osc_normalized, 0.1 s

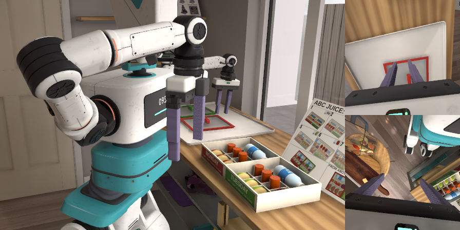R 316 -197 1098, 0 0 -100, 0 100 0, 128. L 110 718 912, -9 -5 -99, -72 -69 10, 38. Base. Camera 608 -877 1394, -42 86 -29, 90 44 0

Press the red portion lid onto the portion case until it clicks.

[0.000, 0.000, 0.000, 0.000, 0.000, 0.000, -1.00, -0.146, 0.100, -0.022, 0.008, -0.028, 0.001, 0.40, 0.000, 0.000, 0.000]
